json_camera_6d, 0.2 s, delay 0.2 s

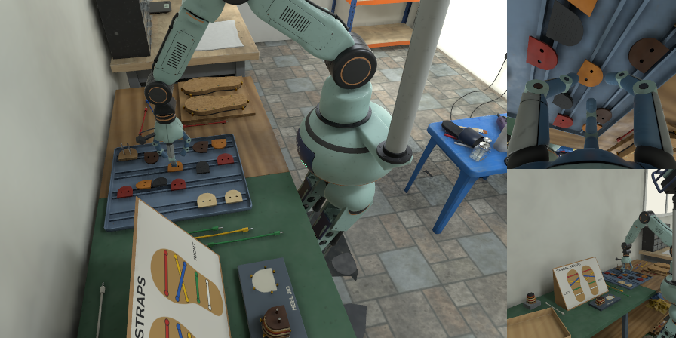R -257 -39 1121, 0 72 69, -18 -68 71, 47, tips 0 -30 147, 27 16 146, -28 16 146. Base. Camera 797, 0 -73 -69
{"arm": {"position": [-0.257, -0.039, 1.121], "rotation": [-0.984, 0.119, -0.130, -0.176, -0.679, 0.713], "gripper": 0.047, "thumb": [0.000, -0.030, 0.147], "index": [0.027, 0.016, 0.146], "middle": [-0.028, 0.016, 0.146]}, "base": [0.000, 0.000, 0.000]}

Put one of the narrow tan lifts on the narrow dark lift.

{"arm": {"position": [-0.256, -0.034, 1.123], "rotation": [-0.990, 0.096, -0.105, -0.142, -0.683, 0.717], "gripper": 0.032, "thumb": [0.000, -0.025, 0.146], "index": [0.022, 0.012, 0.145], "middle": [-0.023, 0.013, 0.145]}, "base": [0.000, 0.000, 0.000]}
